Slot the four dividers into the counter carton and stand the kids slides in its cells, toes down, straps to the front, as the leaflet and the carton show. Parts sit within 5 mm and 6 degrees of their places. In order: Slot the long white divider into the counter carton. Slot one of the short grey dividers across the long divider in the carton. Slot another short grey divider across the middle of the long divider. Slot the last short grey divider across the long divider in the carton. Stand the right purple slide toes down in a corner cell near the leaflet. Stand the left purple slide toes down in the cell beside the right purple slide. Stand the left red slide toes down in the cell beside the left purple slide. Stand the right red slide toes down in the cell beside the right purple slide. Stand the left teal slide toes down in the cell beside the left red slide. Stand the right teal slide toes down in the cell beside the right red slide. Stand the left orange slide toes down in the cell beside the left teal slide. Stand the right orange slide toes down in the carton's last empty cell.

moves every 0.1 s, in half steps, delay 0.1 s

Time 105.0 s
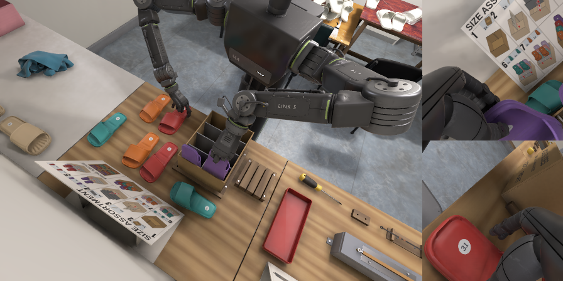C559 R483717414492599485586500450074t513496604i519581607m505584605r491534556l482533550e446625482 L520657323504600504554495584008t513473605i520453605m506453605r491464547l482465543e596579317

Rt500506500i501501499m500495500 L509580490502498507500e503578472
Rt500501500i501506498m500495500 L509570490502498507500
Rm500495500 L508548494
Rt500507501i500504499m500499500
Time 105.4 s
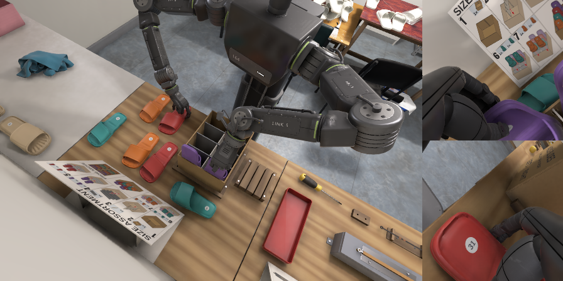C559 R483718414491599485586500450072t513497604i520582606m505580605r491534556l482533550e446626482 L521669321501600505553495585008t513473605i520453605m506453605r491464547l482465543e596590313

Rt500514501i499500500m500496500r500500498l500500498
R502500500498498500500t500520501i500496501m500493500l501500498 Lt501484495i499505498m499509496
Rt501517500m500490500r500500497
Ri500496501m500488500l501500498
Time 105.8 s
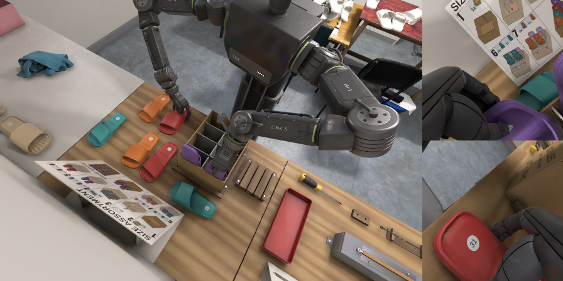C559 R483718414492598485587500450069t513501605i520583606m505582605r492534554l482533548e447626482 L521670321500600505553495585008t513473605i520452605m506453605r491464547l482465543e596591313

R502500500500500500500r500500498
Rt500515500r500500498l500500498
Rr500500498l500500498
hold
Rr500500498l500501498
hold
L500498500
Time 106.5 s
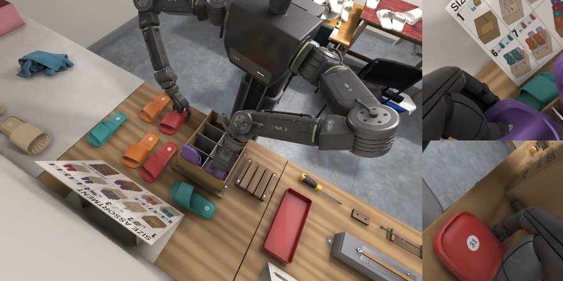C559 R483718414492598485587500450068t513501604i520583606m505582605r492533549l482534544e446626482 L521670321500600505553495585008t513473605i520452605m506453606r491464547l482465543e596591313

Rr500501498l500501499
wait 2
L501502502501502502500
L503504503501504504500e515520496
L503506503502504507500e520526495
Rr500501499 L504506501
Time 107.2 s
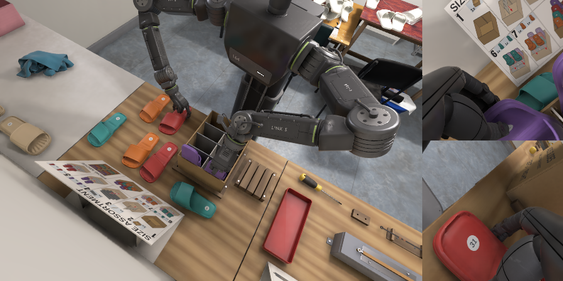C559 R483718414492598485587500450068t513501604i520583606m505582605r492534548l482535543e447626482 L521671321499600506554496584008t513473605i520452605m506453606r491464547l482465543e598593312

L504506501501500504500e509522496
L502506500
Lm499510495
L502504500
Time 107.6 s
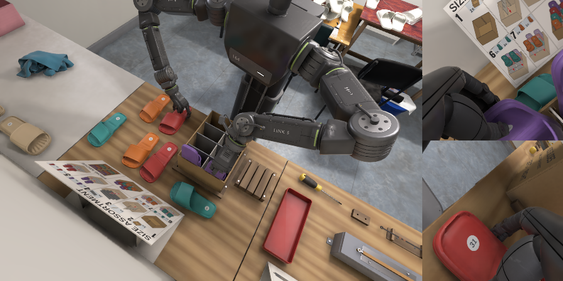C559 R483718414492598485587500450068t513501604i520583606m505582605r492535547l482535543e446626482 L521672321497600506554496584008t513473605i520452605m506453606r491464547l482465543e599596312

hold
hold
hold
R502466500 Lt500492498i500503499m499505498
R502430500 Lt499500500i500500501m500501500
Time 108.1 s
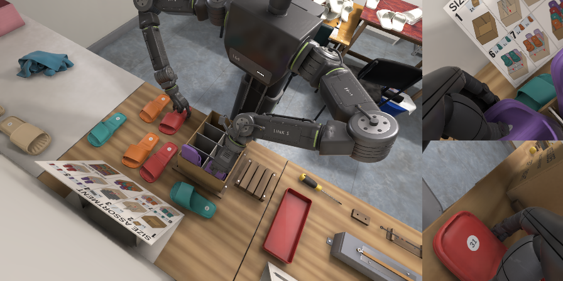C559 R483718414492598485587500450068t513501604i520583606m505582605r492535547l482535543e447625482 L521672321497600506554496584008t513473605i520452605m506453605r491464547l482465543e599596312

R501390496498502500500 Lt500501500i500499500m500499500
R498368489499508498500 Lt500501500i500498500m500498500
R492364471496518493500 Lt500501500i500497500m500497500
R488372454493530486500 Lt500502500i500497500m500497500
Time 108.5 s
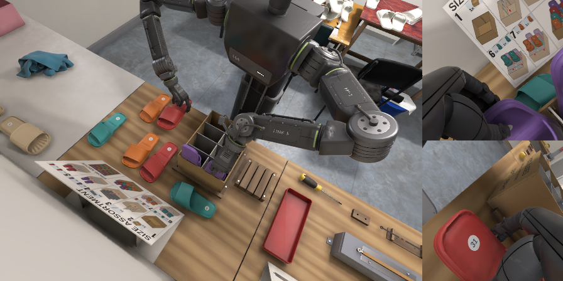C559 R482700412492598484585498447068t513501604i519583606m505582605r492535547l482535543e449619491 L521672321497600506554496584012t513475605i520450606m506451606r491464547l482465543e599596311

R484390440490538483500 Lt500507500i500492500m500490500r500500502l500500502
R481404434489544479500 Lt500507499i500490499m500489499r500501503l500501502
R481414432487546478500 Lm500492500r500502506l501502505
R480420429487548478500 L502494500i500496500l500501503
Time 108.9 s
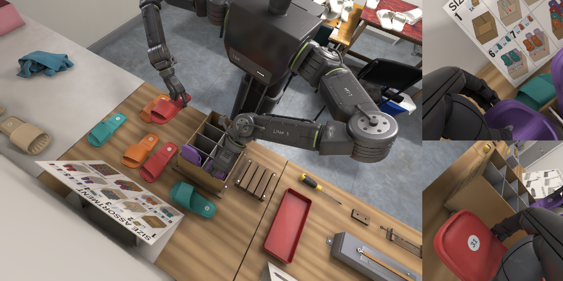C559 R479684402498598480571488430068t513501604i519583606m505582605r492535547l482535543e450616493 L521672321497600506554496584029t513482604i520440605m506440605r491466550l482467545e599596311

R481424432487548478500 L504466499m499499500r500500503l500500502
R483426434487548478500 L502434499r500500502l500500501
R482426436484548480500 L496404499505494503500r500500502l500500501
R484428437484548480500 L487392501511488505500l500500501e517450514
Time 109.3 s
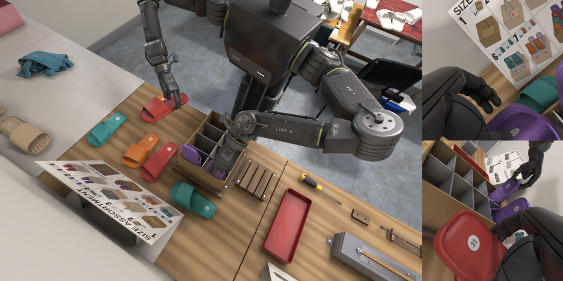C559 R476672392503597474549476416068t513501604i519583606m505582605r492535547l482535543e449615491 L521665321496600507554496584031t513483604i520439606m505440605r492466554l482467548e602592312

R482428436484548480500 L474400506520480509500t500499500r500500501l501500501e503454513
R482430436487548478500 L462416511526472512500l501500501
R482430438487548478500 L453430515531468516500
R482430438487548478500 L451440517533466516500l500500501
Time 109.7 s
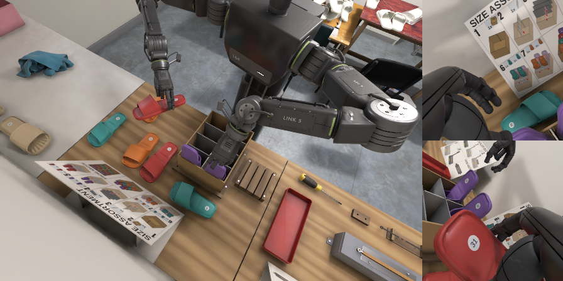C559 R474662381506594467523466409068t513501604i519583606m505582605r492535547l482535543e448614488 L516651322489598518543489590030t513482604i520439606m505439605r492466555l482467549e601586314

R484428439485548478500e485500461 L451444517535464519500
R484428439484550480500e483498453 L453444517535464519500
R484428437484550480500e482504448 L455446518535464519500
R482428436486550480500e480502440 L455446518533464518500
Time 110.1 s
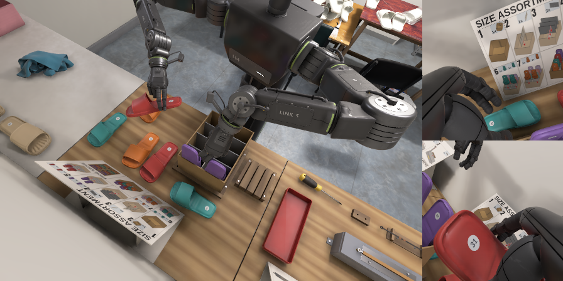C559 R471651371507591458495459409068t513501604i519583606m505582605r492535547l482535543e445614482 L507642325475592532527475593030t513482604i520439606m505439605r492466555l482467550e598585315

R483428434487550478500 L455446518533464518500
R483426434486550480500 L455448518533464518500
R483424434486550480500 L455448518535464519500
R483422432486550480500 L455448518535464519500e472488506
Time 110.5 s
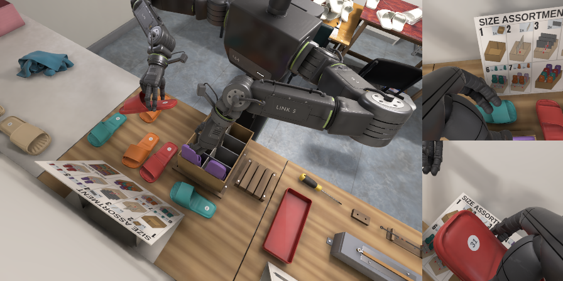C559 R468640361505587451467455417068t513501604i519583606m505582605r492535547l482535543e442614471 L499634328460582541512461591030t513482604i520439606m505439605r492466555l482467550e594583315

R482422430486548480500 L454446520535464519500
R483424432486546480500 L454446520533464518500
R486432439488542483500 L454446520533464518500
R489444450491534487500 L454446520533464516500
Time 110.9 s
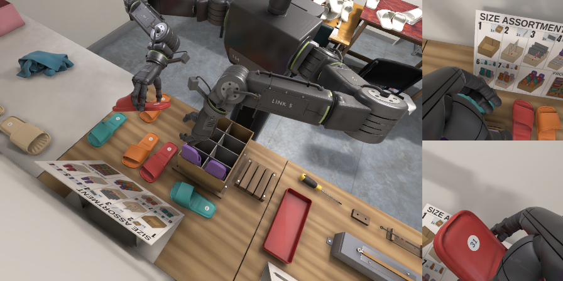C559 R465628350502583444443455431068t513501604i519583606m505582605r492535547l482535543e441613457 L491625331444570545499445584030t513482604i520439606m505439605r492466555l482467550e590581316

R493462468494522492500 L454446522535464517500
L454448522533466516500
L458454521529470515500
L467462519521476513500
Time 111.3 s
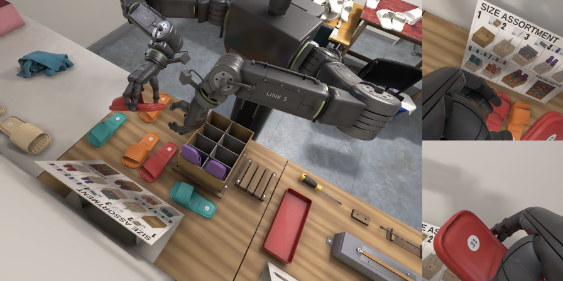C559 R463624346499582442435456438068t513501604i519583606m505582605r492535547l482535543e441612450 L483617334431556545490431572030t513482604i520439606m505439605r492466555l482467550e586580317

L479474511514484510500
hold
L498494501503496503500
hold
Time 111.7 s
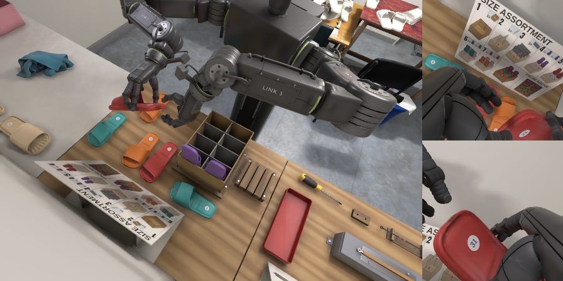C559 R463624346499581442435455438068t513501604i519583606m505582605r492535547l482535543e441612450 L480614335425551543488426566030t513482604i520439606m505439605r492466555l482467550e584579318

L501498502
hold
hold
B500497506
B499493518
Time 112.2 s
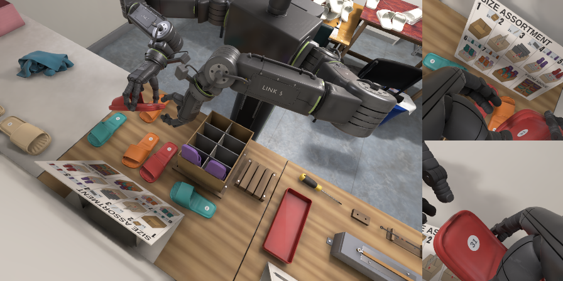C559 R464624345499582442436455438068t513501604i519583606m505582605r492535547l482535543e440612450 L480614335425551543488426566030t513482604i520439606m505439605r492466555l482467550e584579318

B498488531
B497484543
B497479553
B497476563
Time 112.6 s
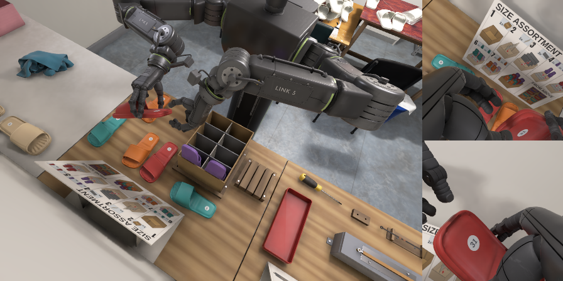C559 R471624339506582442443455431068t513501604i519583606m505582605r492535547l482535543e435612440 L488614330420551533480426564030t513482604i520439606m505439605r492466555l482467550e593579326

B497473570
B496471576
B496469579
B496469580
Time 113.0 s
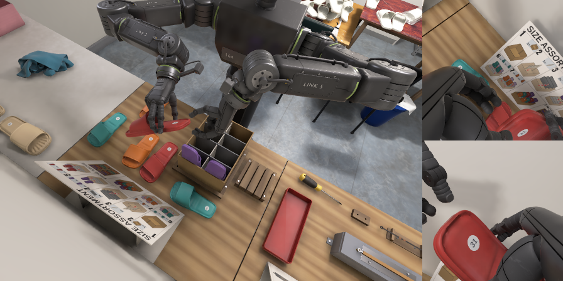C559 R485624328519582445460455420068t513501604i519583606m505582605r492535547l482535543e429612419 L504614324415551516467426558030t513482604i520439606m505439605r492466555l482467550e608579342

B497469578
B497471575
B497473569
Rt499515500r500501500 B497476561
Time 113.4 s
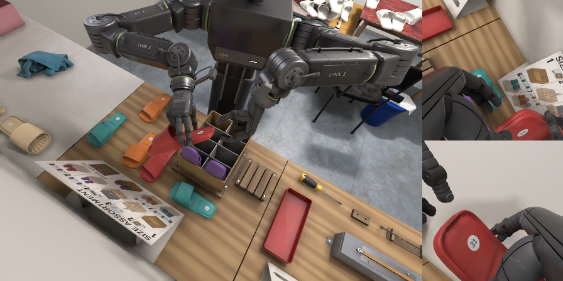C559 R501624321530582450478455413068t513501604i519583606m505582605r492535547l482535543e427612398 L521614321414551497455426550030t513482604i520439606m505439605r492466555l482467550e618579362

B497480552
B497485541
B498489528
B499494515
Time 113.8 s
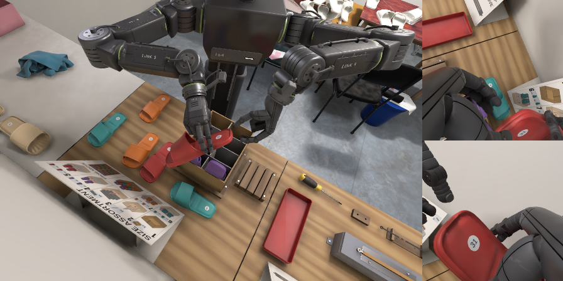C559 R511624319536581455489455411068t513501604i519582606m505582605r492536547l482535543e428612386 L531614322415551486449426544030t513482604i520439606m505439605r492466555l482467550e622579374

hold
hold
hold
hold
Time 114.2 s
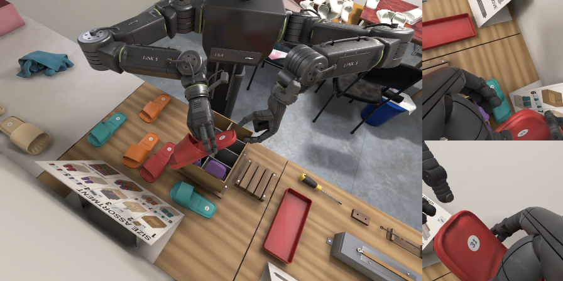C559 R512624319536582455490455411068t513501604i519582606m505582605r492536547l482535543e428612385 L532614321415551485448426543030t513482604i520439606m505439605r492466555l482467550e623579374

hold
hold
hold
hold
L480510499499498496500
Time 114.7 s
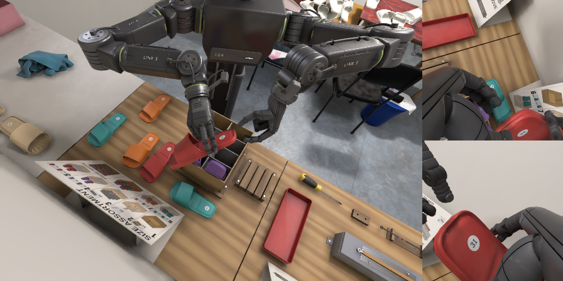C559 R512624319536581455490455411068t513501604i519582606m505582605r492536547l482535543e428612385 L532614322415551485448426543030t513482604i520439606m505439605r492466555l482467550e623579374

L460520496498496493500t500498500i500504500m500502500
L446528493498496493500t500496500i500506500m500505500
L446530493i500506500
L460522495t499497500i500506500m500505500
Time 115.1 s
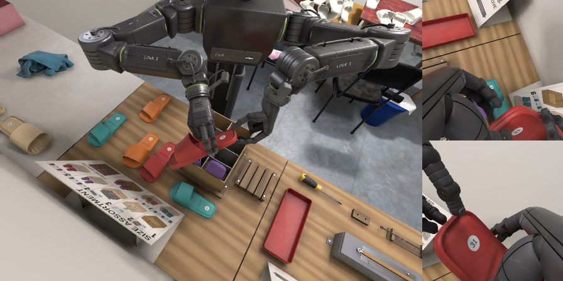C559 R512624319536582455490455411068t513501604i519582606m505582605r492536547l482535543e428612385 L526617320417553484446428543024t513479604i520444606m505443605r492466555l482467550e616579371

Lt499497500i500506500m500505500
Lt500497500i500506499m500505500
Lt500497500i500506499m500505500
Lt500496500i500506500m500505500
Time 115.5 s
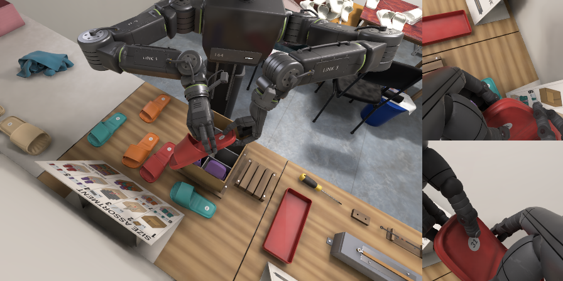C559 R512624319536582455490455411068t513501604i519583606m505582605r492536547l482535543e428612385 L522619320417553483445428543014t513476604i520451605m505449605r492466555l482467550e613580370

Li500499500m500505500
Lt500501500m500505500
Rt500511500m500491500 Lt500497499i499504499m500501499
Rt500504500i500499500m500497500 Lt501491498i499507499m500503498r500500499l500500499
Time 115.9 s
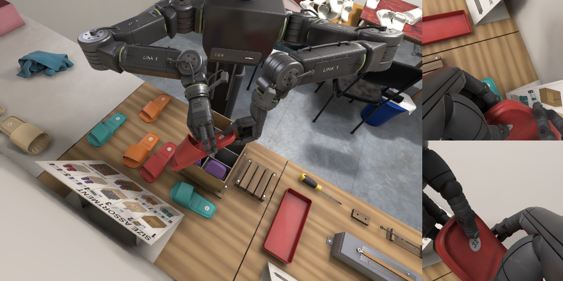C559 R512624319536581455490455411068t512501604i519583606m505582605r492536547l482535543e428612385 L522619320417553483445428543011t513475605i520451605m505453606r492466555l482467550e613580370

Rt500499500i500501500m500501500 Lt501485496i498509498m500505497r500500497l501500498
Rt500499500 Lt502484495i498509497m500507497
Rt500499500i500502499m500502500 Li498510496l501500498
Rt500499500m500503500 Lr500500498l500500498
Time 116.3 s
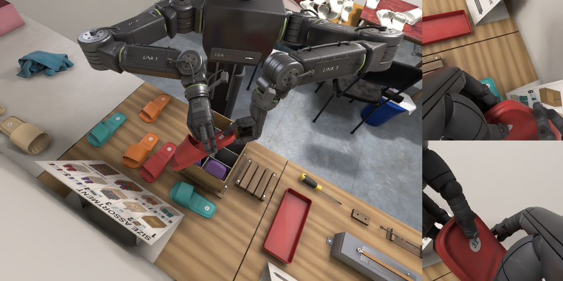C559 R512624319536581455490455411072t512498604i519583606m505583605r492536547l482535543e428612385 L522619320417553483445428543008t513473604i520453606m506453605r492466553l483467548e613580370

Rt500494500i500502499m500506500r500499501l500500501 Lr500500498
Rt500490499i501505499r500498503l500499503 Lr500500498l500500498
Rt500493499i501508498r500498505
Ri501507498l501498503 Lr500500498l500499498
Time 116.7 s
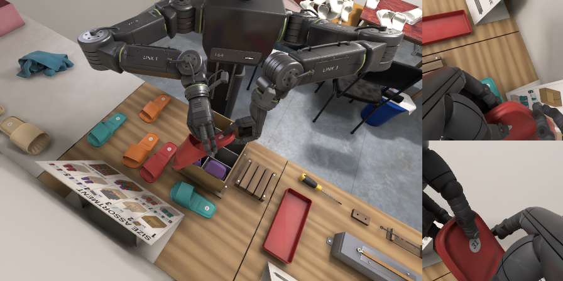C559 R512624319536582455490455411081t512490603i519584606m505589605r492534549l482534545e428612385 L522619320417553483445428543008t513474604i521454606m506453605r492466551l482467545e613580370

Rt500501500l501499503
Rr500500502l501499502
Lr500499499l500499499
Rr500500502l500500502
R499494506i500499500
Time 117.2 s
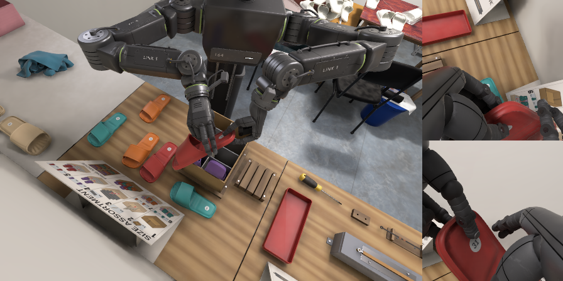C559 R512624319536582455490455411081t512490603i520590604m505589605r492534554l483533549e428612385 L522619320417553483445428543008t513474604i521454606m506453605r492466548l482465543e613580370

R489470518r500500502 Lr500499499
R474446533t500502501i500497501m500498500 L503502503
R449438549501494506500i500498501 L513512499497506497500
R425452556503486513500 L523520497494512492500
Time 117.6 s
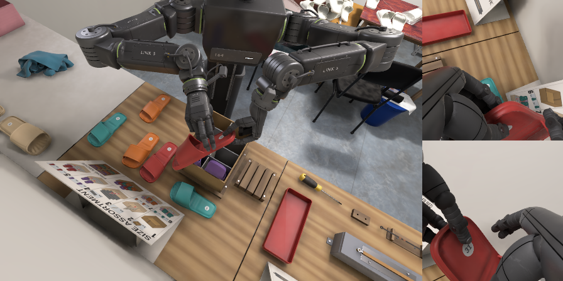C559 R509618322536582455490455411081t512491604i520587605m505587605r492534556l482533550e425609388 L523620319417553483445429544008t513474604i521454606m506453605r492465548l482465543e614580370

R412498549504474519500 L524520504489524487500
R405550535506466526500 L522512511486532482500
R406588525507460531500 L516504518482538479500e513496507
R408608521507460532500 L513500522481542477500
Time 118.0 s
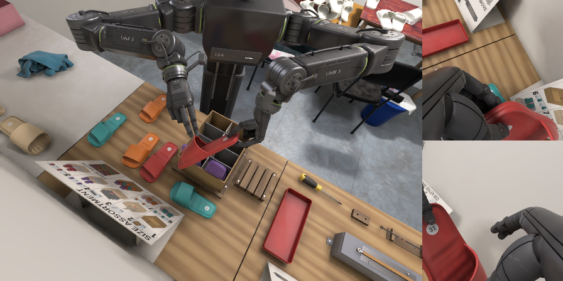C559 R495622329532587462510458410081t512492604i520586605m505587605r492534556l482533550e414609404 L526622321420559491447436556008t513474604i521454606m506453605r492465548l482465543e616581371

R416616523507458532500 L513498524481542475500
R422618526507458532500 L512496526481544475500
R430620533507458532500 L512496526481542475500
R436622536507458532500 L512498526481544477500
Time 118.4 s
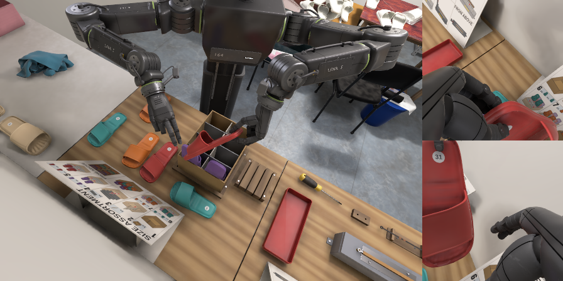C559 R482640333524593472537465414081t512492604i520586605m505587605r492534556l482533550e409612418 L528622324428569503454450573008t513474604i521454606m506453605r492465548l482465543e618580372

R447624543506458534500 L512500526479544476500
R456626547506458534500 L510500525481544477500
R468626554506458534500 L508502525481542477500
R479628561506458534500 L507502524481542477500e502490507
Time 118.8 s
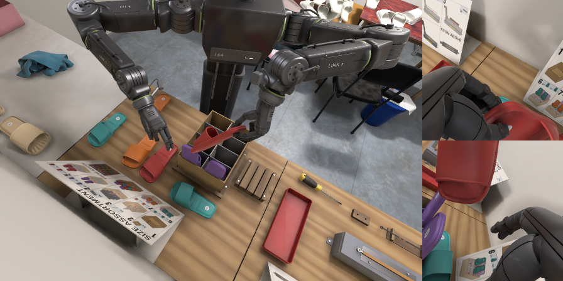C559 R473660339512597479560476424081t512492604i520586605m505587605r492534556l482533550e408614424 L529623328439579510467463587008t513474604i521454606m506453605r492465548l482465543e619579373

R488630567508458535500 L507504524481542477500
R493632570508458535500 L507504524479544474500t503484495r499499499
R496634569507460532500e503518486 L505504524479544474500
R499632564506464528500e505518479 L505506522481544475500
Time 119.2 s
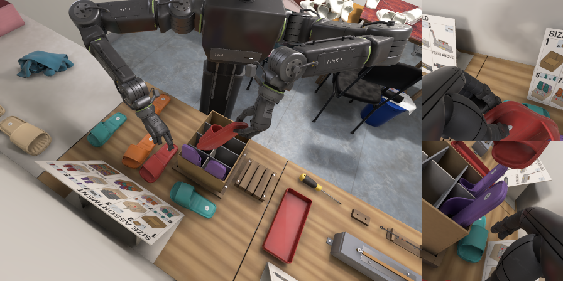C559 R471681349498599484578491439081t512492604i520586605m505587605r492534556l482533550e408617424 L530624332453587514485476596008t513474604i521454606m506453605r491464547l482465543e620578374

R499620547504474519500e509522473 L503508521481542477500
R499600529 L501510521481542477500
R503566515502494507500 L501510523481542477500
L499510522481544475500
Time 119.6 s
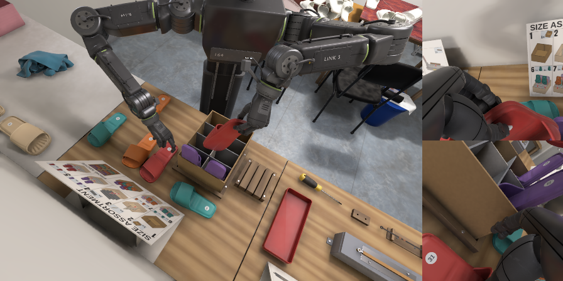C559 R470698355492599485585499448081t512492604i520586605m505587605r492534556l482533550e409620421 L531626334468594514505487599008t513474604i521454606m506453605r491464547l482465543e619577374

R503512505 L501510523481544475500
L501510523481544477500
R501500502500500500500 L501510521481542477500
L499512522481542477500
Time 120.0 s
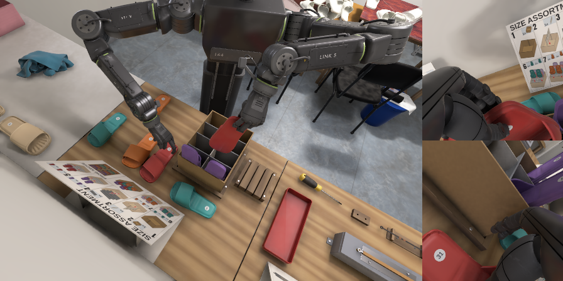C559 R470700355491599485585500448081t512492604i520586605m505587605r492534556l482533550e409621420 L531628338484598510526495596008t513474604i521454606m506453605r491464547l482465543e619577374

L499514522481542477500e492492500
L499518522481542477500
L498534516486532482500
L498548508491522487500
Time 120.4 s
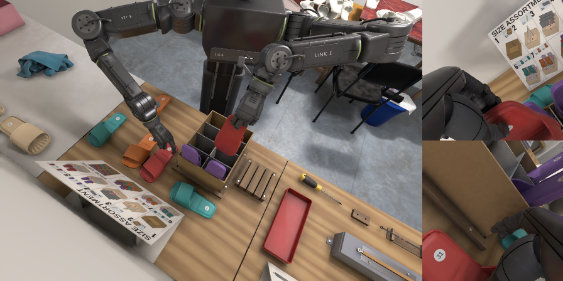C559 R470700355491599485585500448081t512492604i520586605m505587605r492534556l482533550e409621420 L531631340497600502546500589008t513474604i521454606m506453605r491464547l482465543e618576374

L500544502
L500526500
hold
hold
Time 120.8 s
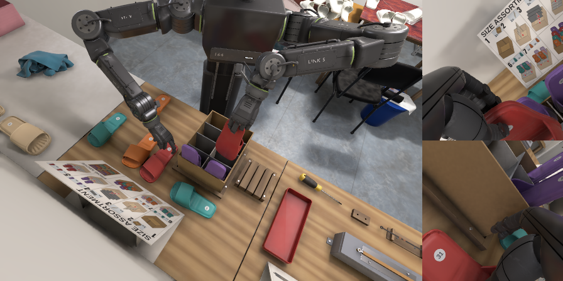C559 R470700355491599485585500448081t512492604i520586605m505587605r492534556l482533550e409621420 L531636340500600500551500586008t513474604i521454606m506453605r491464547l482465543e617578372

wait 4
L504500501
hold
hold
R501526502 L499524498505496497500
R501556504 L496550493508494494500
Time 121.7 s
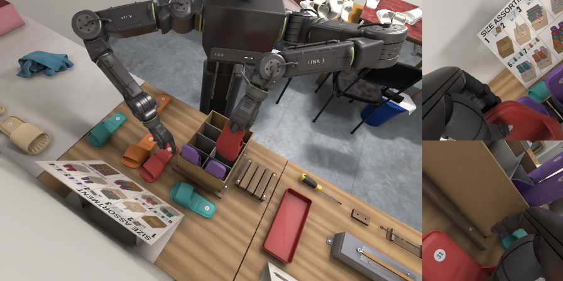C559 R470700355491599485585500448081t512492604i520586605m505587605r492534556l482533550e409621420 L531637340500600500551500586008t513474604i521454606m506453605r491464547l482465543e617579372

R501578504 L492580490e469532474
R501582502 L492600490505496497500e472546471
R501576502 L496608491t504484494i497510496m499506497e478552472
R501566504t500503500i500498500m500497500 L500608492501500502500e484560473
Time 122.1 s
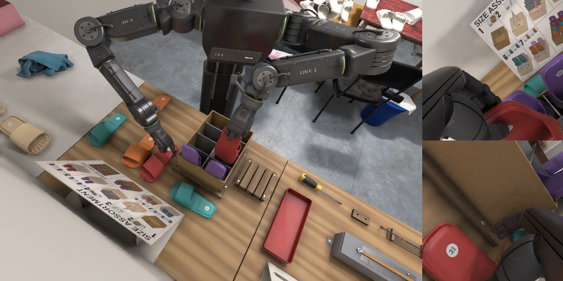C559 R470711355491599486585500448081t512492604i520586605m505587605r492534556l482533550e411626416 L529649338503600504548495588008t513474604i521454606m506453605r491464547l482465543e612584368

R503544505t500505500i500496500m500495500 L506600493502500507500e495560480
Rt500506500i500496500m500495500 L508592492506500510500e504562484
R503510503t500505500i500496500m500495500 L512580493507500512500
Rt500506500i500496500m500495500 L512568493507500512500
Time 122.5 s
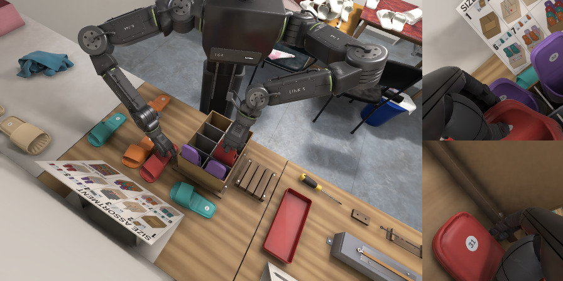C559 R470718356491599486585500448071t513498604i520582605m505582605r492534556l482533550e413629414 L530664336500600506548494588007t514473604i521454606m505453605r491464547l482465543e612594365

Rt500501500i500496500m501500500 L511548497
Rt500505501i500499500m500499500
Rt500511501i500497501m500496500r500500498l500500499 Lt502485495m499505498
Rt501518501i500494501m499492500l500500498
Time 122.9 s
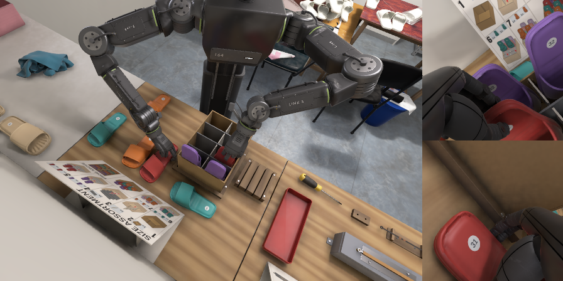C559 R470718356491599485585500448070t512499604i520580605m506581605r492534556l482533550e413629414 L531672335496599509548494587007t514473604i521454606m505453605r491464547l482465543e614599364

Rt501518500i500492501r500500497
Rm500491500l501500498
Rt501516500r500500498l501500498
Rr500500498
R501498502r500500498l500500498
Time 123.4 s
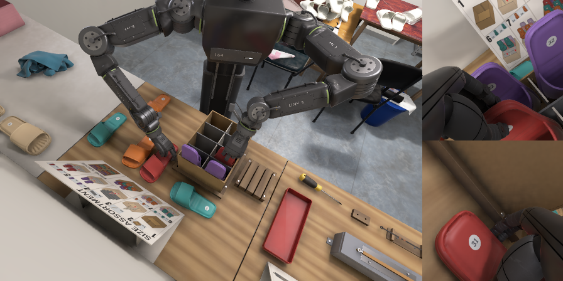C559 R470718356491599485585500448067t513501604i520580606m505581605r492533551l483533546e413629414 L531672335495599509548494587008t513473604i521454606m504453605r491464547l482465543e614599364

L501498502499502504500
Rr500500498l500500498 L501498502498506508500
L502500500498506510500
L504504501500504510500
Rr499501499l500501499 L504506501502502509500
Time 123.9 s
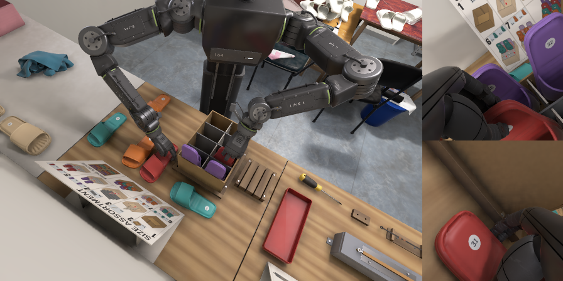C559 R470718356491599485585500448067t513501604i520580606m506581605r492533549l483533544e413629414 L531672335492599508551497586008t513473604i521454606m504453605r491464547l482465543e616600365

hold
L501506502
L501506502
Rr500501499l500501499 L501506502
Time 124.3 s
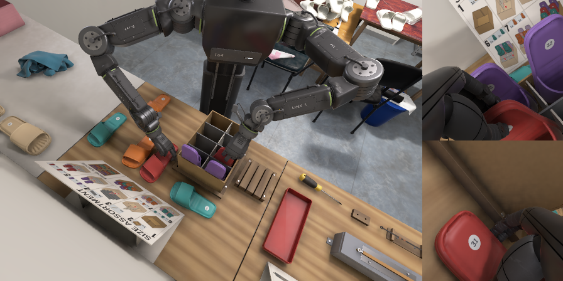C559 R470718356491599485585500448067t513501604i520580606m506581605r491534548l482534544e413629414 L531673335489599509551497586008t513473604i521454606m504453605r491464547l482465543e617601365

hold
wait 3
L502502500
L502504500t502485496i497511496
hold
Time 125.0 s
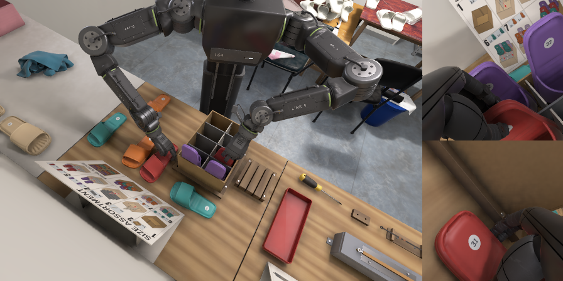C559 R470718356491599485585500448067t513501604i520580606m506581605r492535547l482535543e413629414 L531674335489599509551497586007t513473604i520454606m504453605r491464547l482465543e617602365

hold
hold
R502466500
R500430500 L503502503t501489497i498508497m500504499
R499392496498502500500 Lt500496499i499503499m500501499
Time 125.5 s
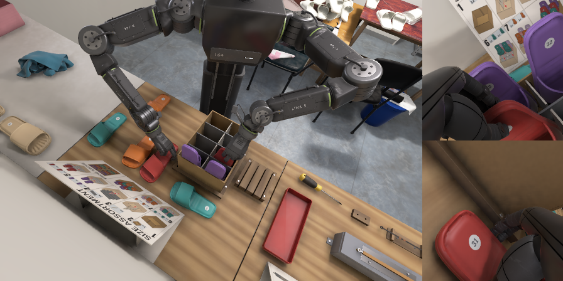C559 R470715356491599485585500448067t513501604i520580606m506581605r492535547l482535543e412627415 L531674335489599509551497586008t513474605i520454606m504453605r491464547l482465543e617602365

R498368489497506495500 Lt500501500i500499500m500499500
R492360471496514491500
R487360452496520485500 L501502502t501501500i500498500m500498500
R482368436493528478500 Lt500502500i500497500m500497500
